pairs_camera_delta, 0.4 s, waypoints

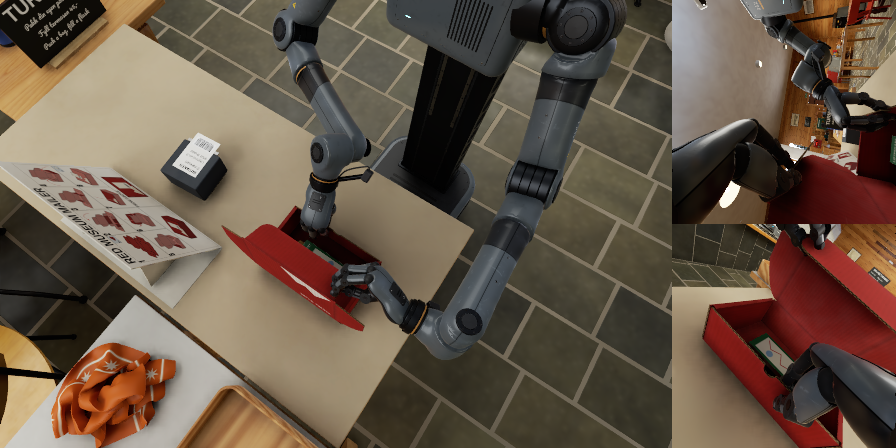R -29 10 1025, 4 35 94, -39 87 -31, 0, tips 17 38 123, 24 53 125, 6 50 123, -13 47 120. L 9 118 808, -90 9 43, 24 92 31, 4, tips 26 -35 124, 24 -58 127, 6 -53 122, -12 -45 119. Base. Camera 1821, -4 -35 -93

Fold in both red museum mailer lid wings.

R: position x=-1 y=+1 z=+0 rotation rx=+0.2 ry=-0.1 rz=-0.1 thumb thumb_x=+0 thumb_y=-1 thumb_z=+0 index index_x=+0 index_y=-1 index_z=+0 middle middle_x=+0 middle_y=-1 middle_z=+0 ring ring_x=+0 ring_y=-2 ring_z=-1 | L: position x=+9 y=-17 z=-8 rotation rx=+33.1 ry=+1.8 rz=-17.2 grip=+2 thumb thumb_x=-2 thumb_y=+0 thumb_z=-1 index index_x=+0 index_y=-4 index_z=+0 middle middle_x=+0 middle_y=-3 middle_z=+0 ring ring_x=+0 ring_y=-5 ring_z=+1 | base forward=-1 left=+0 turn_left=+0.0
